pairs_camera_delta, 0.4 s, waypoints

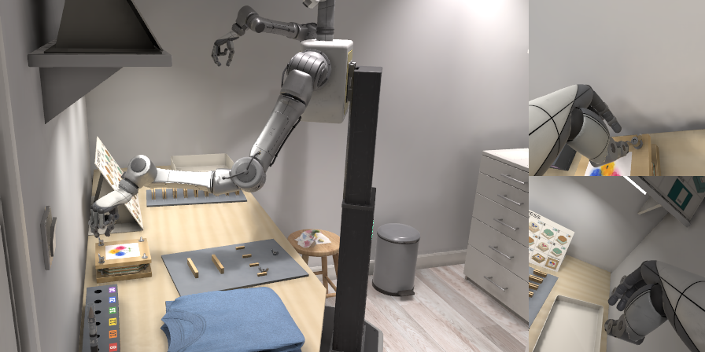R -185 -514 2361, -2 95 31, -100 -4 5, 22, tips 15 32 134, 26 70 136, 7 70 135, -11 43 71. L -505 177 1622, -16 96 22, 70 -5 71, 7, tips 16 -34 134, 17 -68 135, 7 -47 74, -11 -44 66. Base. Camera 772, 2 -95 -30

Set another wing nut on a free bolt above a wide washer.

R: position x=+0 y=+0 z=-1 grip=-1 thumb thumb_x=+0 thumb_y=-1 thumb_z=+1 index index_x=+0 index_y=+0 index_z=+0 middle middle_x=+0 middle_y=+0 middle_z=+0 ring ring_x=+0 ring_y=+0 ring_z=+0 | L: position x=+82 y=+3 z=-9 rotation rx=-0.9 ry=+23.2 rz=+4.0 grip=-3 thumb thumb_x=+0 thumb_y=-1 thumb_z=+0 index index_x=+0 index_y=+1 index_z=+1 middle middle_x=+0 middle_y=+1 middle_z=+5 ring ring_x=+0 ring_y=+0 ring_z=+5 | base forward=+0 left=+0 turn_left=+0.0
